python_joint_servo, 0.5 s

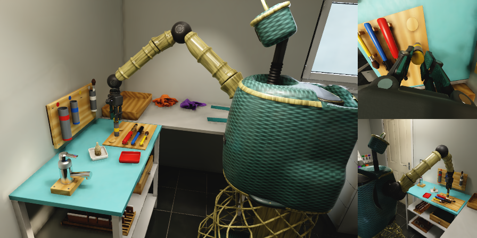R joints 133 23 8 88 -28 -48 -49, 826 -381 142, 0 1 -100, 84 -54 0, 28. Torso joints 624. Base. Camera 380 900 731, 3 -91 -40, -100 -7 7
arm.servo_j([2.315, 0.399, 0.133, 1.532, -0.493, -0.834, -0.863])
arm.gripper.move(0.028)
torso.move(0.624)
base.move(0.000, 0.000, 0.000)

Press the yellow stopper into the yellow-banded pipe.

arm.servo_j([2.302, 0.399, 0.132, 1.531, -0.495, -0.820, -0.862])
arm.gripper.move(0.000)
